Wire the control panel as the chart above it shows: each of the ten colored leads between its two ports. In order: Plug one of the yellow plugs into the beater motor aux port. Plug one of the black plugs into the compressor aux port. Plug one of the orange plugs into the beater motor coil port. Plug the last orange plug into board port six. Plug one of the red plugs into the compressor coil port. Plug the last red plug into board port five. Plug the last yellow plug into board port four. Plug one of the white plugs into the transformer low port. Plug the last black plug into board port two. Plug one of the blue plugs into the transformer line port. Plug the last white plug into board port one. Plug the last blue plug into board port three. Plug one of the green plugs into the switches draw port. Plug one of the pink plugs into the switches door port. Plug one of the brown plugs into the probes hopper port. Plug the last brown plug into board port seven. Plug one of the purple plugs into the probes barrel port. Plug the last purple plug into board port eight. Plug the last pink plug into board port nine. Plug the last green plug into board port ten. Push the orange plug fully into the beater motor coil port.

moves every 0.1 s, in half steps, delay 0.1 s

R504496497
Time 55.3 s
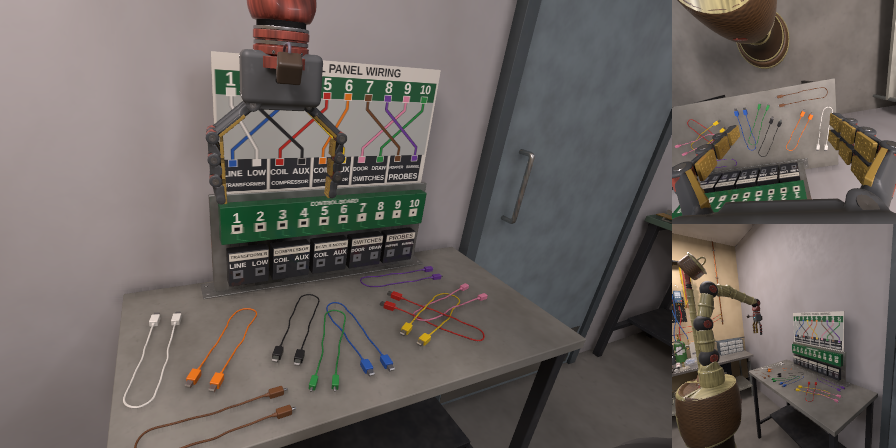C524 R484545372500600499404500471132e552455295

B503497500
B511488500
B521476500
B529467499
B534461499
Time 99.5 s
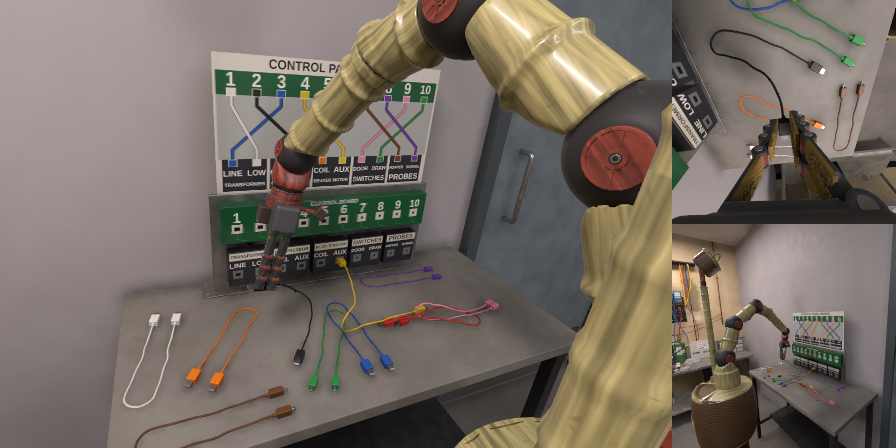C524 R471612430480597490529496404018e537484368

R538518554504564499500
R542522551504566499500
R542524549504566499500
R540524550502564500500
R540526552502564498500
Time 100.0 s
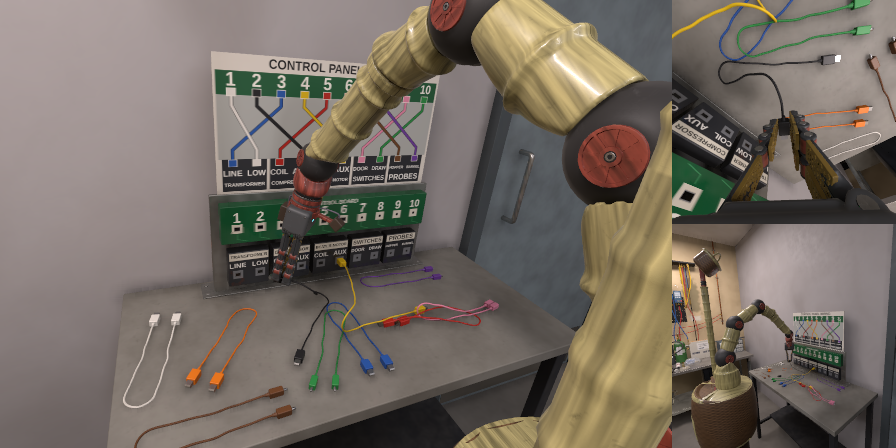C524 R480618444478598504471497404018e541485372

R538526554502566498500
R536526554502566498500
R534526555504564497500
R530524555504562497500
R522522553502548500500
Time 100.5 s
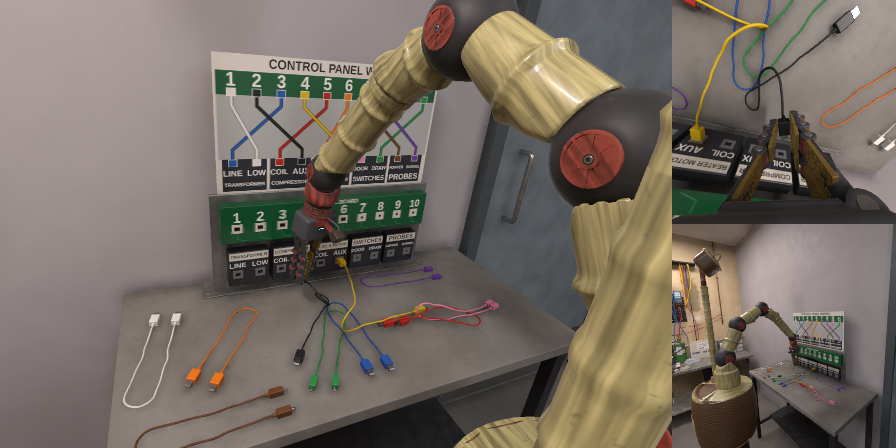C524 R490626460487598516420499440018e540492380

R515516550502530500500
R507510539502516500500
R501504528502508500500
R499500516
R499498506
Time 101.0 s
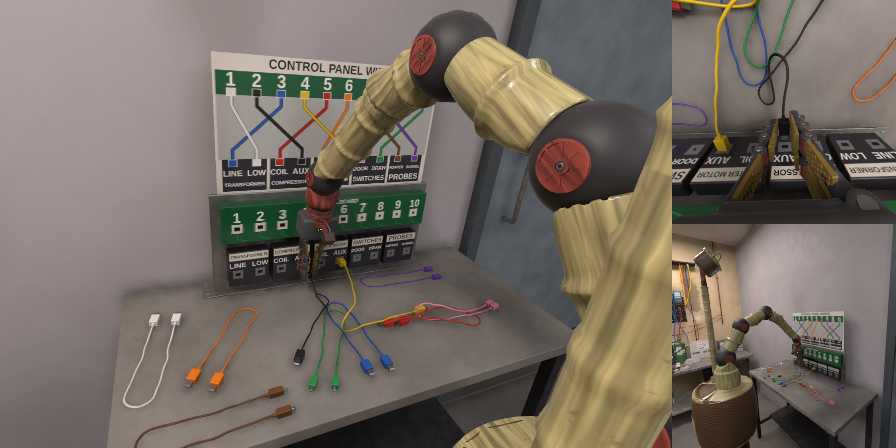C524 R492630471491598519409500459018e539497385

R499496504
hold
hold
hold
hold
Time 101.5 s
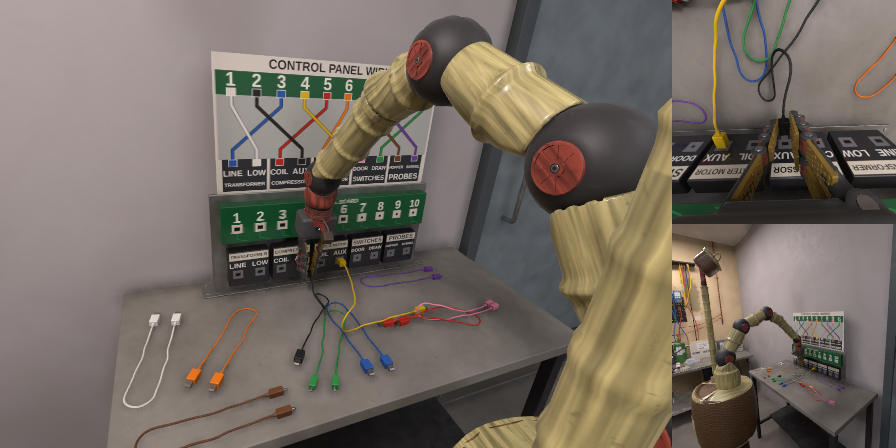C524 R491630472491598519409500459018e539498386

hold
R500496502500502500500
R499496504
R499498506498502500500
R501498504
R501496504
hold
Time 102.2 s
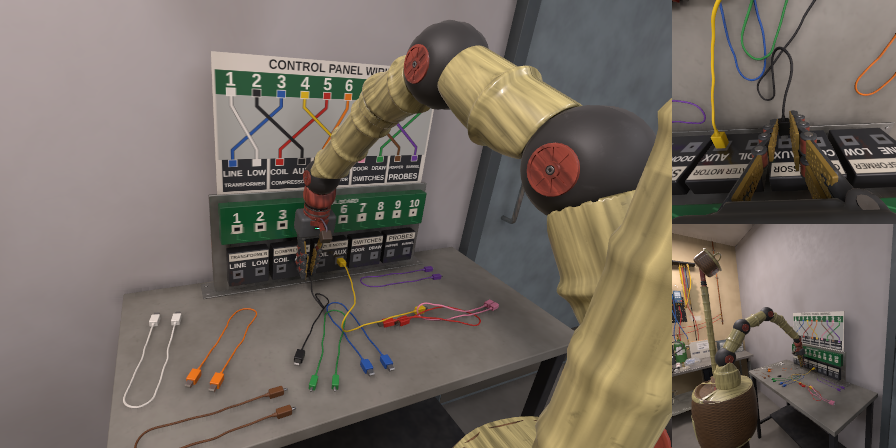C524 R490631473492598518408500460018e538499387

hold
hold
R502496500
R500494500
R498494502
R498494502
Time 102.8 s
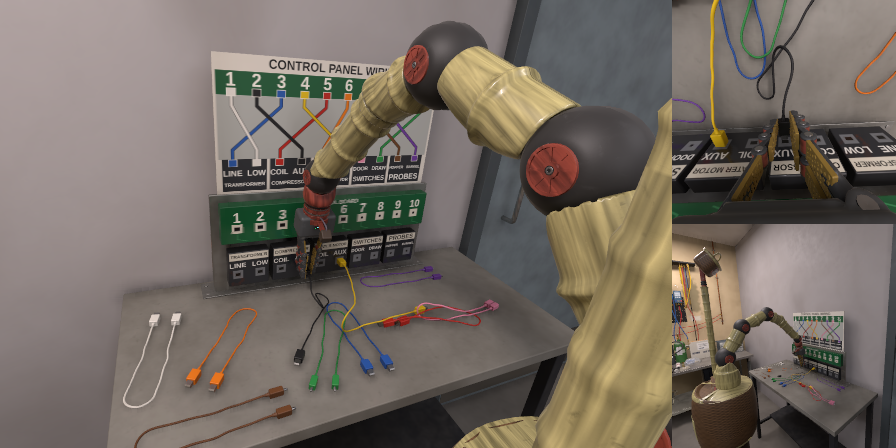C524 R490631474491598518408500460018e538500387

R499496504
R499496506
R499496508
R500496510
R498496511
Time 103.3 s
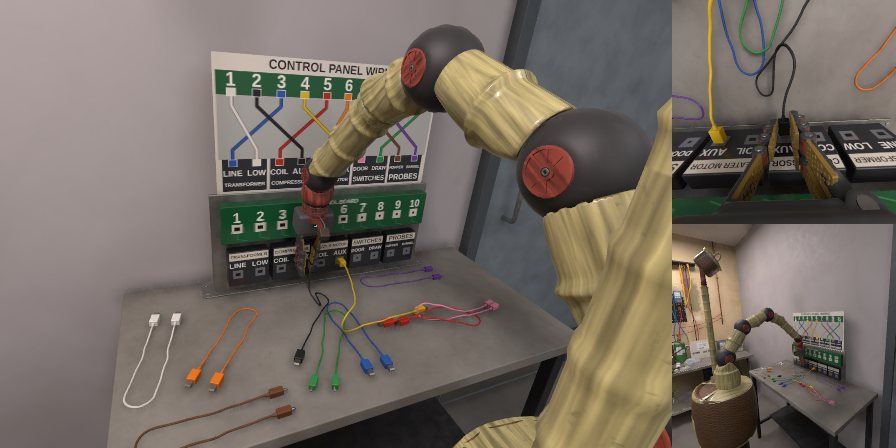C524 R489630476492598518408499460018e537501389

R496494513
R495494515504500501500
R493494520
R492492524
R491490526509500503500
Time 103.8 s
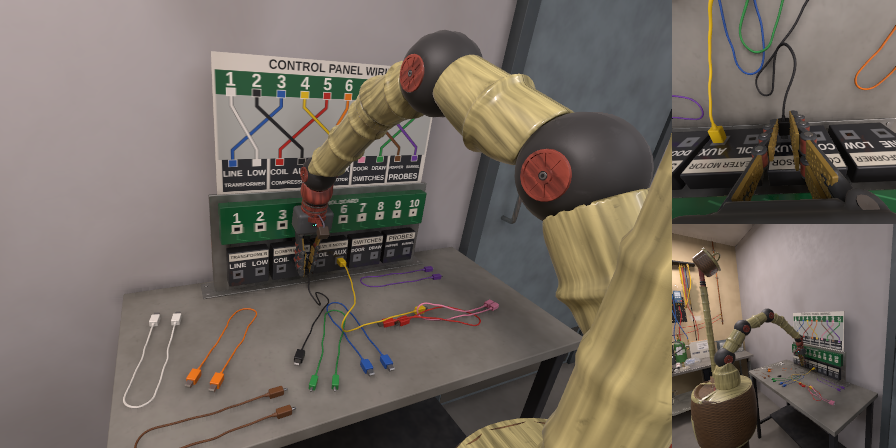C524 R489630476492598516408499460018e537503390

R487490531
R500500502500500500500
hold
R502500500
hold
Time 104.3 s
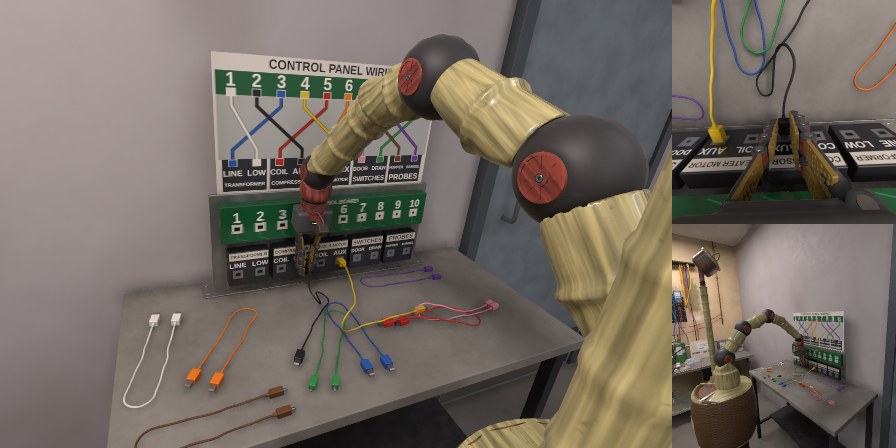C524 R489630476493599515408499460018e537503390

hold
hold
hold
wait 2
R500500502502500502500
R501500504507498503500
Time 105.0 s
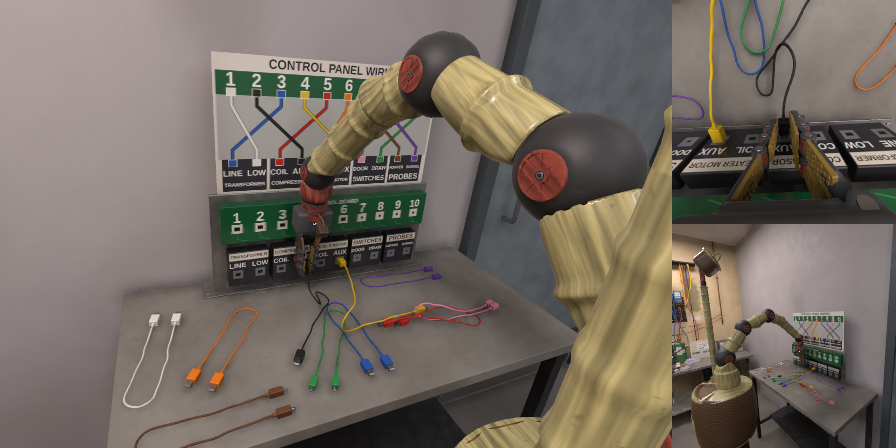C524 R489630476493599515408499460018e537503390

R501500506509498503500
R498498511
R495498515
R493496520504500501500
R492496522
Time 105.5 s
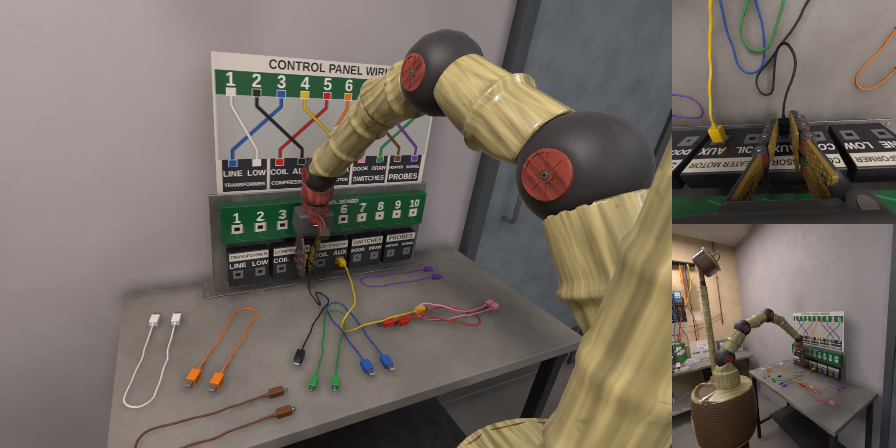C524 R489630476492598517409499459018e537503390

R491494526
R489492530509500504500
R486492533
R484490537
R506498491498500498500
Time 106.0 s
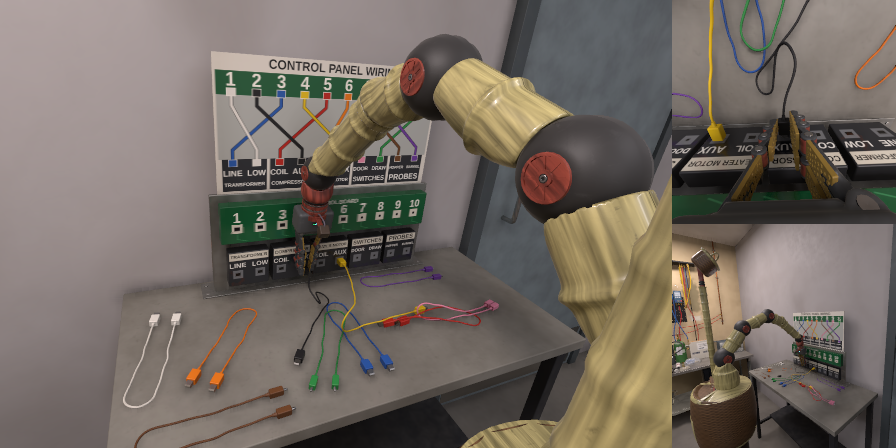C524 R488630478491598517409499459018e536504391

R510498486496500499500
hold
hold
hold
hold
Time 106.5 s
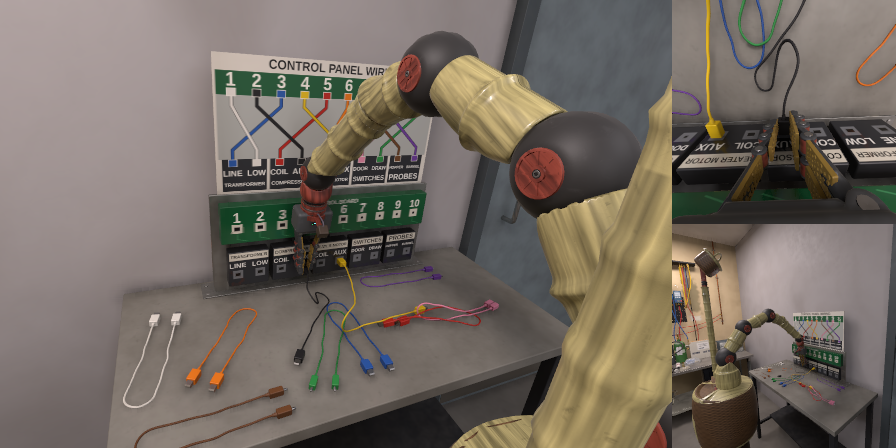C524 R488630478491598517409499459018e537502390

hold
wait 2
R506498489
R505498493498498498500
R504498497
R500496502500498500500
